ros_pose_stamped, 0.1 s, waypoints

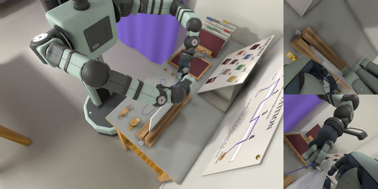R 557 128 972, -1 34 -94, -5 94 34, 3, tips 14 28 91, 15 50 92, 5 36 62, -9 34 56. L 522 124 966, 18 -97 -15, -16 -18 97, 0, tips 14 -32 91, 16 -42 92, 5 -37 53, -9 -37 47. Base. Camera 678 -334 1620, -33 38 -86, 75 66 0
right_pose: {position: {x: 0.5567, y: 0.1275, z: 0.9720}, orientation: {x: -0.027, y: 0.985, z: 0.173, w: 0.001}}
right_gripper: {position: 0.0031}
right_thumb: {thumb_x: 0.0143, thumb_y: 0.0277, thumb_z: 0.0907}
right_index: {index_x: 0.0152, index_y: 0.0502, index_z: 0.0919}
right_middle: {middle_x: 0.0051, middle_y: 0.0365, middle_z: 0.0622}
right_ring: {ring_x: -0.0086, ring_y: 0.0341, ring_z: 0.0558}
left_pose: {position: {x: 0.5220, y: 0.1241, z: 0.9662}, orientation: {x: 0.758, y: -0.003, z: 0.121, w: 0.641}}
left_gripper: {position: 0.0000}
left_thumb: {thumb_x: 0.0143, thumb_y: -0.0320, thumb_z: 0.0905}
left_index: {index_x: 0.0160, index_y: -0.0421, index_z: 0.0919}
left_middle: {middle_x: 0.0052, middle_y: -0.0375, middle_z: 0.0530}
left_ring: {ring_x: -0.0087, ring_y: -0.0366, ring_z: 0.0470}
base: {forward: 0.0000, left: 0.0000, turn_left: 0.000}

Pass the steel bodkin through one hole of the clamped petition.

right_pose: {position: {x: 0.5568, y: 0.1278, z: 0.9719}, orientation: {x: -0.027, y: 0.985, z: 0.173, w: 0.001}}
right_gripper: {position: 0.0000}
right_thumb: {thumb_x: 0.0143, thumb_y: 0.0291, thumb_z: 0.0907}
right_index: {index_x: 0.0152, index_y: 0.0451, index_z: 0.0918}
right_middle: {middle_x: 0.0050, middle_y: 0.0360, middle_z: 0.0624}
right_ring: {ring_x: -0.0086, ring_y: 0.0341, ring_z: 0.0559}
left_pose: {position: {x: 0.5217, y: 0.1245, z: 0.9662}, orientation: {x: 0.758, y: -0.003, z: 0.121, w: 0.641}}
left_thumb: {thumb_x: 0.0170, thumb_y: -0.0443, thumb_z: 0.0833}
left_index: {index_x: 0.0186, index_y: -0.0319, index_z: 0.0842}
left_middle: {middle_x: 0.0051, middle_y: -0.0375, middle_z: 0.0534}
left_ring: {ring_x: -0.0086, ring_y: -0.0366, ring_z: 0.0469}
base: {forward: 0.0005, left: -0.0001, turn_left: 0.000}
